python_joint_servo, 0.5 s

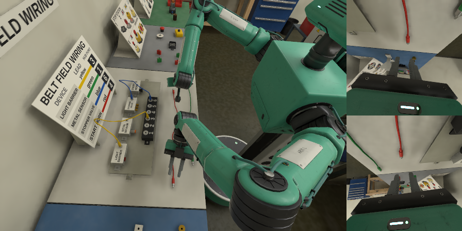R joints 110 20 -126 110 -95 102 -18, 536 -214 938, 13 -71 -70, 98 19 -1, 26. L joints 112 34 -129 116 -103 100 -23, 527 308 937, 13 70 -70, -98 19 0, 26. Torso joints 603. Base. Camera 577 526 1591, -5 -61 -79, -100 -2 7
right.servo_j([1.913, 0.357, -2.193, 1.915, -1.659, 1.772, -0.308])
right.gripper.move(0.026)
left.servo_j([1.948, 0.598, -2.258, 2.033, -1.806, 1.749, -0.393])
left.gripper.move(0.026)
torso.move(0.603)
base.move(0.000, 0.000, 0.000)

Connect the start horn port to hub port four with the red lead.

right.servo_j([1.849, 0.344, -2.227, 1.901, -1.726, 1.730, -0.286])
left.servo_j([1.876, 0.590, -2.284, 2.002, -1.855, 1.716, -0.355])
